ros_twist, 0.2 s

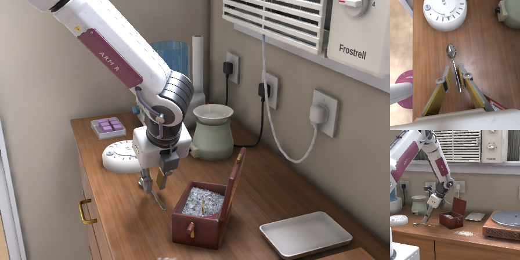R 584 113 38, 1 50 -86, 99 10 7, 19. Camera 374 -711 527, 32 86 -40, 94 -35 0

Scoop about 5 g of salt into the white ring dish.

twist: {linear: {x: 0.001, y: -0.001, z: -0.013}, angular: {x: 0.00, y: 0.00, z: 0.00}}
gripper: {position: 0.019}
